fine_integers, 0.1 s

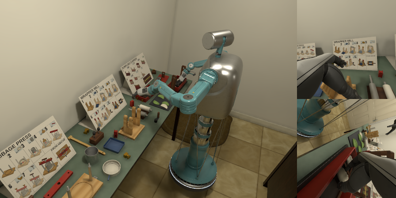R 403 -376 44, 52 -11 -84, 2 99 -12, 25, tips 15 19 125, 15 75 125, 7 43 70. L 449 346 276, 25 -44 -86, -87 -49 0, 96, tips 15 12 123, 21 -106 124, 4 -106 125. Base. Camera -127 1557 1175, 33 -76 -56, -90 -44 7
40341,-37649,4383,-150,25857,-1641,2528,1468,1894,12458,1459,7534,12525,650,4310,7040,44853,34611,27584,24226,-14079,6492,9600,1524,1207,12307,2118,-10569,12423,411,-10623,12529,0,0,0

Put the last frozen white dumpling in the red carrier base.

40400,-37141,4557,539,25855,100,2508,1484,1957,12449,1462,7565,12525,651,4316,7313,44857,34602,27571,24230,-14080,6486,9600,1514,1192,12312,2123,-10561,12426,406,-10614,12531,0,-1,0
